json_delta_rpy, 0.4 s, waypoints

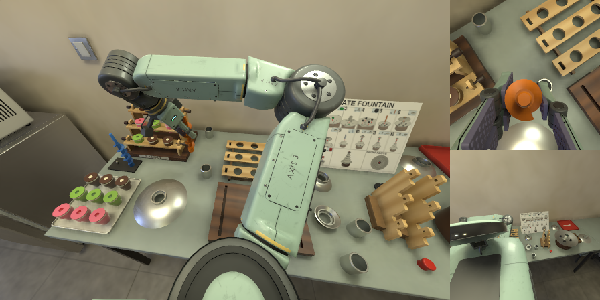R 628 187 226, 40 -26 -88, -57 -82 -1, 29. Base. Camera 236 10 551, 70 9 -71, 12 -99 0

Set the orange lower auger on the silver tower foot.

{"arm": {"position": {"x": -10.9, "y": -70.6, "z": -17.6}, "rotation": {"roll": -1.2, "pitch": -0.3, "yaw": -2.7}, "grip": 0.19}, "base": {"forward": 0.1, "left": 0.0, "turn_left": 0.0}}
